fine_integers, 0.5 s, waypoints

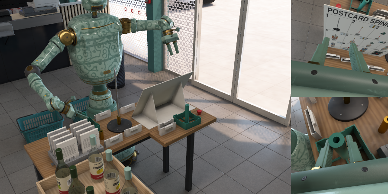R 433 -340 864, 19 77 -61, 97 -24 0, 28. L 519 318 1141, 46 0 -89, -1 -100 0, 42. Base. Camera 1893 -959 1772, -71 53 -46, 61 79 -3
43255,-34011,86416,-19019,-14913,-9340,2840,51889,31830,114063,-30487,102,-7513,4188,0,0,0

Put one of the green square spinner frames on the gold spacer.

43234,-34008,87958,-19016,-14917,-9352,1870,51886,31832,114068,-30487,102,-7515,4188,0,3,1
